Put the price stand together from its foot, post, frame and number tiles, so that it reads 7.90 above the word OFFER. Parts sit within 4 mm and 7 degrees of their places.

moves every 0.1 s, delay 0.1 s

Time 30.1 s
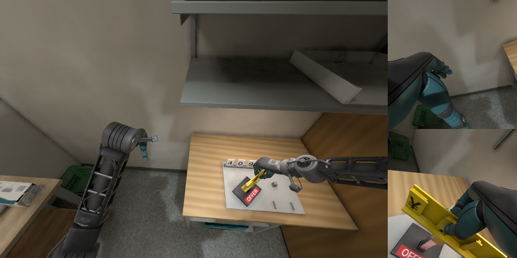C547 R578652318499600500433499574005t516534625i519555626m505554625r488551621e629536254 L447617331500600500527500404096t515512623i521394624m504394625r487393622e421622242

hold
hold
R500498500
R500496500t500522492
R500494500
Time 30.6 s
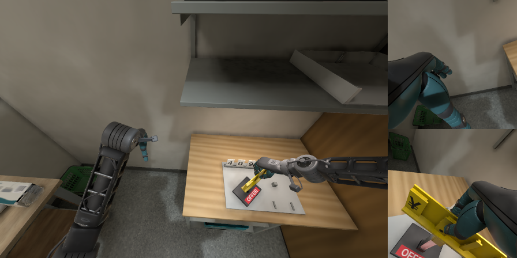C547 R578652318499600500433499574005t516534625i519555626m505554625r488551621e629536254 L447617332500600500527500404096t515512623i521394624m504394625r487393622e421622242

R500494500
R500496500
hold
hold
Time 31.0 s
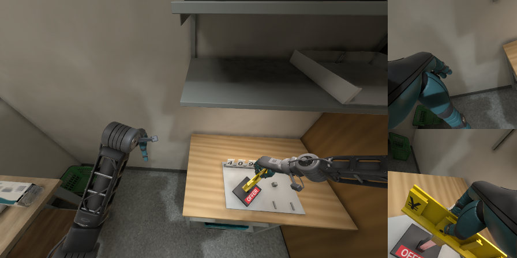C547 R579650318499600500433499574005t515534625i519555626m505554625r488552621e629534253 L447617332500600500527500404096t515512623i521394624m504394625r487393622e421622242

hold
R500499500500498501500
R500499499499495501500
R500499499499494502500
R500500500499494502500
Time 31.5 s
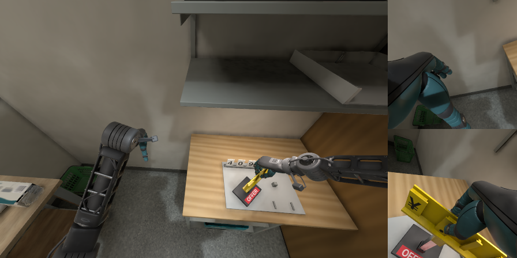C547 R578650318498600499430499571005t515534625i519555626m505554625r488552621e630535252 L447617332500600500527500404096t515512623i521394624m504394625r487393622e421622242

R500502500
R500504500
R500505500
R500506500
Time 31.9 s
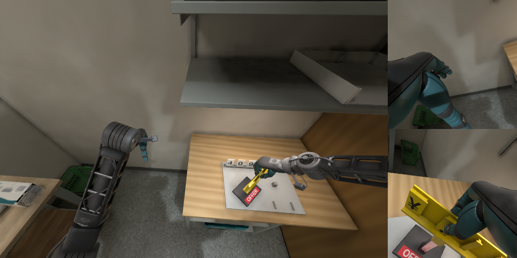C547 R578651318496600498427498568005t515534625i519555626m505554625r488552621e631537252 L447617332500600500527500404096t515512623i521394624m504394625r487393622e421622242

R500506500
R500506500
R501506500
R501504500t499522492i500484493m499498500
